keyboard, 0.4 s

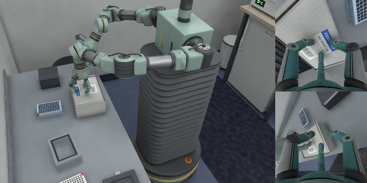R -288 861 1221, -47 76 -45, 55 65 52, 39, tips 0 -28 146, 24 14 147, -24 14 147. L -261 923 1061, -1 100 0, -94 -1 -33, 45, tips 0 33 146, 25 -14 145, -26 -15 146. Base. Camera 1842, 3 66 75, 100 -4 0

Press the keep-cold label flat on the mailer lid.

L> z8 thumb 0 9 2 index 9 -7 3 middle -10 -6 3
